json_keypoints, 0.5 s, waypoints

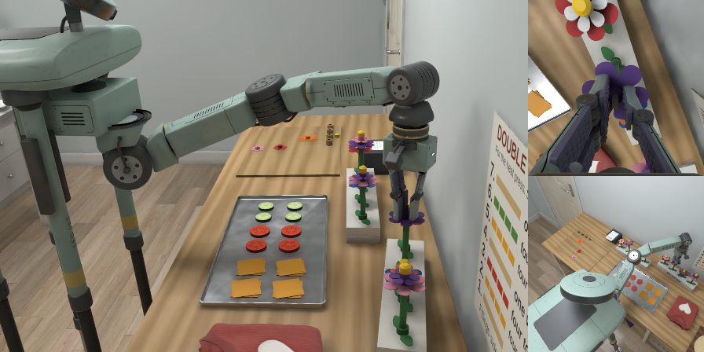R 859 -94 992, 0 0 -100, 93 -37 0, 13. Base. Camera 854 -1039 1479, -26 88 -40, 97 25 -7
{"arm": {"points": [858.7, -94.0, 1112.2, 843.1, -88.3, 992.2, 874.0, -100.6, 992.2]}, "base": [0.0, 0.0, 0.000]}

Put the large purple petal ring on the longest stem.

{"arm": {"points": [858.9, -93.8, 1112.2, 836.6, -85.5, 992.2, 880.7, -103.0, 992.2]}, "base": [0.0, -0.1, 0.000]}
